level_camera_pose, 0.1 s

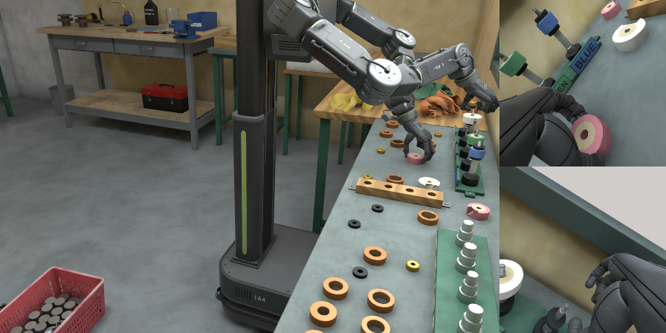R 697 402 1212, 10 97 21, 92 0 -40, 26, tips 13 13 90, 13 66 92, 5 37 62, -8 34 55, -18 33 50. L 528 546 1203, 0 100 0, -73 0 69, 42, tips 13 -12 104, 20 -67 105, 5 -67 105, -8 -34 51, -17 -33 47. Base. Camera 563, 0 43 90, 100 0 0
R674600553510597521592500460026t500500500i500500500m500500500r500500500l500500500 L632636551500600500427500569042t500500500i500500500m500500500r500500500l500500500 B500500500

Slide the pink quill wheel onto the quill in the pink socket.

R667601544511597520588500453025r500501500 L632636551500600500427500569027t502474493i499515497m500515496r500500499l500500499
